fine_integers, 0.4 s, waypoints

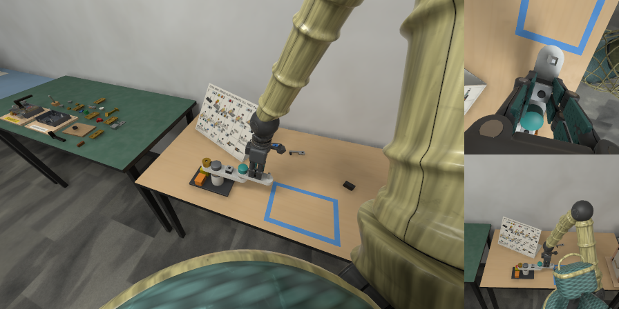R 522 -235 165, 1 0 -100, -80 60 -1, 27. Base. Head -16 45. Camera 128 -23 696, 68 -19 -71, -27 -96 0
52197,-23501,16502,-14078,27983,-37,2733,0,0,0,-2784,7862

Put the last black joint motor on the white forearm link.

52241,-23448,16481,-14064,27975,-27,3851,-2,5,-1,-2765,7858
